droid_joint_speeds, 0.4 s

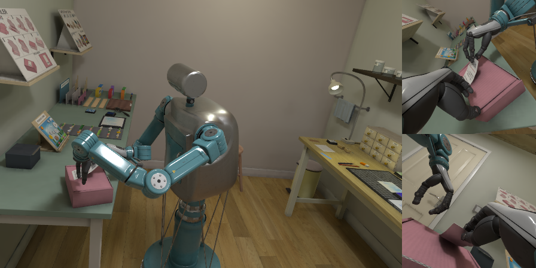R joints 37 14 -67 123 -56 -83 71, 508 -24 927, 82 5 -57, 57 -13 81, 0, tips 15 40 124, 21 49 125, 4 52 126. L joints 75 20 -39 76 80 -94 -46, 574 101 925, 0 0 -100, -4 100 0, 34, tips 15 -22 124, 21 -71 125, 5 -71 125. Torso joints 220. Base. Camera 733 1230 1570, -47 -81 -34, -88 44 16

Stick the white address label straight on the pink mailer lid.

[-0.15, 0.06, -0.09, -0.09, -0.20, 0.06, 0.20, 1.00, 0.000, 0.000, 0.000, 0.000, 0.000, 0.000, 0.000, 0.000, 0.000, 0.00, 0.00, 0.00, 0.00, 0.00, 0.00, 0.00, 0.65, 0.000, 0.000, 0.000, 0.000, 0.000, 0.000, 0.000, 0.000, 0.000, 0.000, 0.000, 0.000, 0.000]
